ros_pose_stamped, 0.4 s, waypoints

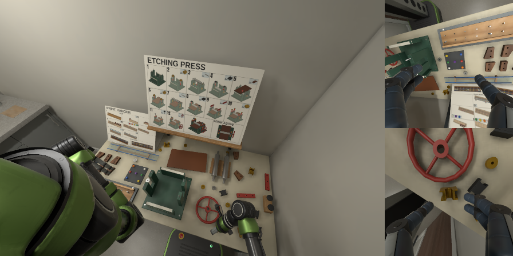R 224 -102 943, 0 0 -100, 69 -73 0, 58, tips 0 -38 146, 12 37 147, -12 37 147. L 295 545 1155, 8 -24 -97, 28 94 -21, 99, tips 0 59 145, 12 -57 147, -12 -57 147. Base. Camera 106 21 1835, 62 17 -77, 26 -97 0
right_pose: {position: {x: 0.2238, y: -0.1020, z: 0.9428}, orientation: {x: 0.929, y: 0.370, z: 0.001, w: 0.000}}
right_gripper: {position: 0.0575}
right_thumb: {thumb_x: 0.0000, thumb_y: -0.0380, thumb_z: 0.1458}
right_index: {index_x: 0.0115, index_y: 0.0366, index_z: 0.1469}
right_middle: {middle_x: -0.0115, middle_y: 0.0367, middle_z: 0.1468}
left_pose: {position: {x: 0.2950, y: 0.5452, z: 1.1553}, orientation: {x: 0.136, y: 0.982, z: -0.115, w: 0.056}}
left_gripper: {position: 0.0993}
left_thumb: {thumb_x: 0.0000, thumb_y: 0.0589, thumb_z: 0.1454}
left_index: {index_x: 0.0115, index_y: -0.0575, index_z: 0.1466}
left_middle: {middle_x: -0.0115, middle_y: -0.0575, middle_z: 0.1466}
base: {forward: 0.0000, left: 0.0000, turn_left: 0.000}

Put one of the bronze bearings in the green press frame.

right_pose: {position: {x: 0.2237, y: -0.1022, z: 0.8895}, orientation: {x: 0.929, y: 0.371, z: 0.000, w: 0.000}}
right_gripper: {position: 0.0576}
right_thumb: {thumb_x: 0.0000, thumb_y: -0.0382, thumb_z: 0.1458}
right_index: {index_x: 0.0115, index_y: 0.0365, index_z: 0.1469}
right_middle: {middle_x: -0.0115, middle_y: 0.0366, middle_z: 0.1469}
left_pose: {position: {x: 0.2948, y: 0.5452, z: 1.1554}, orientation: {x: 0.136, y: 0.982, z: -0.115, w: 0.056}}
left_gripper: {position: 0.0995}
left_thumb: {thumb_x: 0.0000, thumb_y: 0.0591, thumb_z: 0.1453}
left_index: {index_x: 0.0115, index_y: -0.0577, index_z: 0.1461}
left_middle: {middle_x: -0.0115, middle_y: -0.0577, middle_z: 0.1461}
base: {forward: -0.0001, left: 0.0000, turn_left: 0.000}
